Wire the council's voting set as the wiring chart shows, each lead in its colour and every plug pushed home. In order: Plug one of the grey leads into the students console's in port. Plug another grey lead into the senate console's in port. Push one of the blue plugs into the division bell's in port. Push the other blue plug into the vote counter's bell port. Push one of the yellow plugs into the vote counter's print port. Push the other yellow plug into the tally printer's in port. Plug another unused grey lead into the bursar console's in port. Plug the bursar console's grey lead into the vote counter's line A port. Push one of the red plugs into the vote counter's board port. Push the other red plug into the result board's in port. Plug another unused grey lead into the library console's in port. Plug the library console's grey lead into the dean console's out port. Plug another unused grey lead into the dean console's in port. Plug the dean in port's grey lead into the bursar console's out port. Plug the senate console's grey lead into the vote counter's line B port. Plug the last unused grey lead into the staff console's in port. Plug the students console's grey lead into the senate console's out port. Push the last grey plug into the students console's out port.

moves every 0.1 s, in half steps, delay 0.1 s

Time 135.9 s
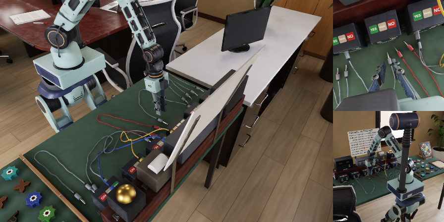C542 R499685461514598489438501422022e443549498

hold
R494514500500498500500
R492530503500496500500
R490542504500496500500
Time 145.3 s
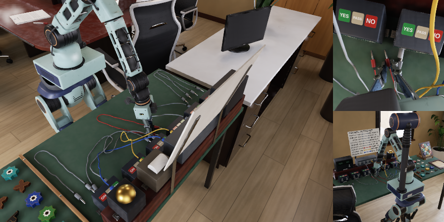C542 R488700437518598496482499402013e440557468

hold
hold
R500474511500502500500
R502446521500508500500
R506422534500518500500
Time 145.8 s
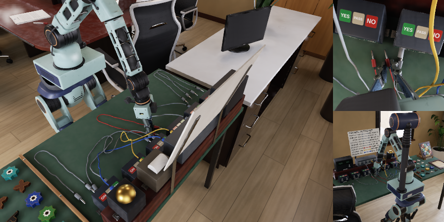C542 R488696439518598496480499402012e438553472

R516412541500526503500
R530412546500530503500
R546418547500534500500
R567434543500536500500
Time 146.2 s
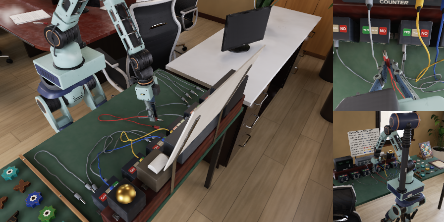C542 R492680447517598493464500407012e435545486

R587450537500534500500e532512565
R596474521499528501500
R599490504500522500500
R586500489
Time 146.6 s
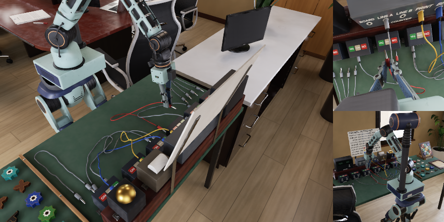C542 R509668455514598489442499419012e441547500

R569504481500504497500
R546504478
R528502483
R515500487
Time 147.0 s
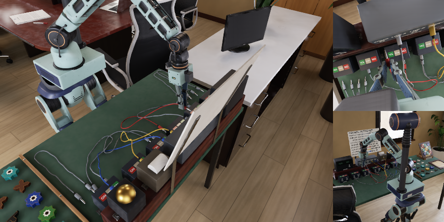C542 R525669451514598488437500422012e451556499

R507500493
R504500496
hold
hold
